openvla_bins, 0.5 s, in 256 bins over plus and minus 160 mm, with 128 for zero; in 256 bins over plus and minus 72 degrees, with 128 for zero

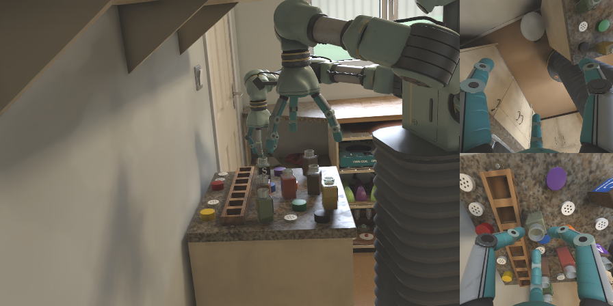R 113 -7 1564, 10 95 28, 74 12 -66, 45, tips 0 -30 147, 26 15 147, -26 15 146. L 153 -39 974, 10 95 28, -5 -28 96, 142, tips 0 82 147, 71 -41 147, -71 -41 147. Base. Camera 568, -10 -95 -28

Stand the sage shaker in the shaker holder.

130 149 133 128 128 128 63 128 130 129 126 127 128 129 127 128 128 128 128 128 128 128 255 128 128 128 128 128 128 128 128 128 128 128 128
